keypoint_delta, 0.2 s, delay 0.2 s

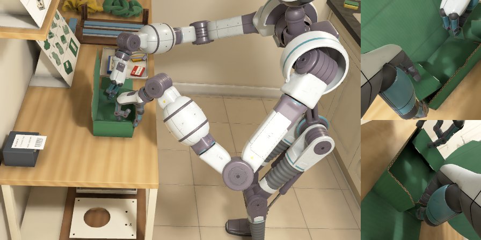R -188 1199 1694, -36 93 -3, -3 -4 -100, 0, tips 19 50 152, 25 66 155, 9 56 79. L -92 1161 1476, -5 100 0, 95 5 -30, 35, tips 14 -19 152, 22 -94 155, 8 -54 93. Base. Camera 1246, 7 61 79, 99 -11 0

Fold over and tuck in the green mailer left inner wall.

R497516500503502501504503501t506532485i506465482m500500500 L496524496491499509522502498t508487500i501511499m500500493 B500500500
